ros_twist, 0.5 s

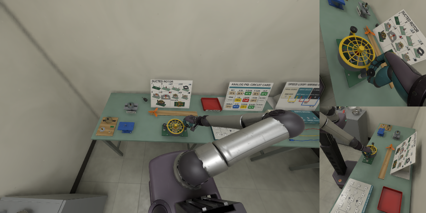R 407 -168 117, 0 -1 -100, 88 48 -1, 21, tips 14 26 124, 23 62 125, 5 62 124, -10 43 56, -22 42 51. Base. Head -10 52. Camera 14 137 941, 61 -10 -79, -17 -99 0

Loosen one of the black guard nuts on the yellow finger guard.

twist: {linear: {x: 0.000, y: -0.001, z: 0.001}, angular: {x: 0.00, y: -0.01, z: 2.15}}
gripper: {position: 0.006}
thumb: {thumb_x: 0.000, thumb_y: 0.000, thumb_z: 0.000}
index: {index_x: 0.000, index_y: 0.000, index_z: 0.000}
middle: {middle_x: 0.000, middle_y: 0.000, middle_z: 0.000}
ring: {ring_x: 0.000, ring_y: 0.000, ring_z: 0.000}
little: {little_x: 0.000, little_y: 0.000, little_z: 0.000}
cmd_vel: {linear: {x: 0.000, y: 0.000}, angular: {z: 0.000}}
head: {pan: 0.00, tilt: 0.00}
